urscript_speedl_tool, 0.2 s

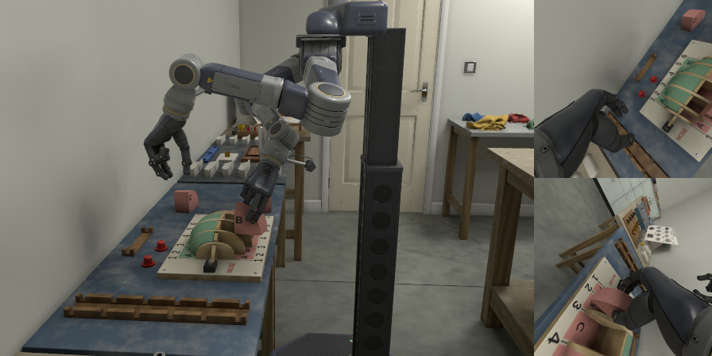R -42 450 1217, -43 90 4, -9 -1 -100, 34, tips 15 21 124, 24 70 125, 7 70 125, -10 42 56, -22 42 51. L -213 293 1087, 23 97 -11, 87 -26 -41, 40, tips 15 -19 125, 24 -74 126, 6 -74 126, -10 -40 66, -21 -39 60. Base. Camera 553, 0 27 96, 100 1 0

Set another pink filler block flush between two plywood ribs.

speedl(in_tool([0.037, 0.000, 0.078, 0.00, 0.00, 0.00]), a=5) # right
rq_move(203) # right
set_thumb([0.000, 0.000, 0.000]) # right
set_index([0.000, 0.000, 0.000]) # right
set_middle([0.000, 0.000, 0.000]) # right
set_ring([0.000, 0.000, 0.000]) # right
set_little([0.000, 0.000, 0.000]) # right
speedl(in_tool([0.000, 0.000, 0.000, 0.00, 0.00, 0.00]), a=5) # left
rq_move(151) # left
set_thumb([0.000, 0.000, 0.000]) # left
set_index([0.000, 0.000, 0.000]) # left
set_middle([0.000, 0.000, 0.000]) # left
set_ring([0.000, 0.000, 0.000]) # left
set_little([0.000, 0.000, 0.000]) # left
set_base([0.000, 0.000, 0.00])
